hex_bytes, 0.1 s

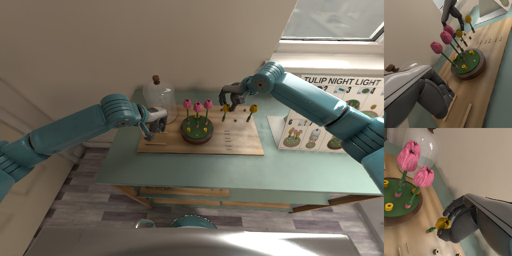R 154 436 442, 0 100 0, -49 0 87, 32, tips 15 23 124, 24 71 126, 6 71 125. L -118 452 325, 0 100 0, -49 0 -87, 0, tips 21 -44 80, 18 -47 124, 6 -43 74. Base. Camera 548, 0 81 59, 100 0 0

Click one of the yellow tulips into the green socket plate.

800800800800800800A91800800800800800800800800800800800800800800800FFF800800800800800800800800800800800800
